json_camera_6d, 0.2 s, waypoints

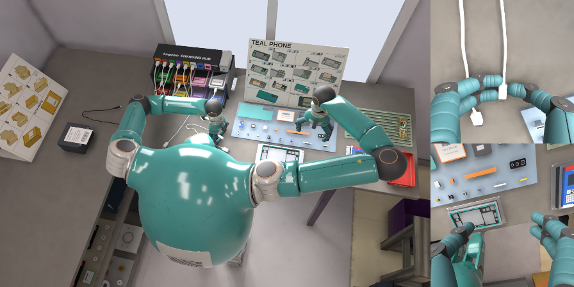R 375 -42 1295, 9 47 88, 92 30 -26, 85, tips 0 -51 146, 12 50 147, -12 50 147. L 20 -29 1547, 11 48 87, 61 -72 32, 8, tips 0 15 129, 12 -8 130, -12 -13 130. Base. Camera 1348, -9 -47 -88
{"right": {"position": [0.375, -0.042, 1.295], "rotation": [0.386, -0.827, 0.409, 0.918, 0.301, -0.258], "gripper": 0.085, "thumb": [0.000, -0.051, 0.146], "index": [0.012, 0.050, 0.147], "middle": [-0.012, 0.050, 0.147]}, "left": {"position": [0.020, -0.029, 1.547], "rotation": [-0.783, -0.496, 0.375, 0.612, -0.722, 0.323], "gripper": 0.008, "thumb": [0.000, 0.015, 0.129], "index": [0.012, -0.008, 0.130], "middle": [-0.012, -0.013, 0.130]}, "base": [0.000, 0.000, 0.000]}

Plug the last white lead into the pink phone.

{"right": {"position": [0.375, -0.042, 1.295], "rotation": [0.386, -0.827, 0.408, 0.918, 0.302, -0.257], "gripper": 0.084, "thumb": [0.000, -0.051, 0.145], "index": [0.012, 0.050, 0.147], "middle": [-0.012, 0.050, 0.147]}, "left": {"position": [0.020, -0.030, 1.548], "rotation": [-0.783, -0.496, 0.375, 0.612, -0.722, 0.323], "gripper": 0.000, "thumb": [0.000, 0.005, 0.124], "index": [0.012, -0.003, 0.126], "middle": [-0.012, -0.005, 0.126]}, "base": [0.000, 0.000, 0.000]}
